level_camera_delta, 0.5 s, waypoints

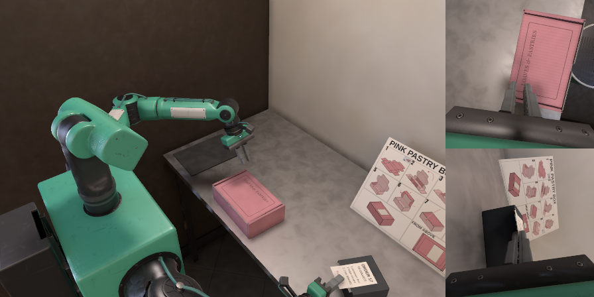R 276 1005 647, 79 7 61, 7 -100 2, 0. L 27 898 1099, 27 95 -18, -82 13 -55, 13. Base. Camera 1083, -4 61 79, 100 7 0

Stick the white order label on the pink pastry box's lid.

R489454498500500500499 L500500500 B500500500
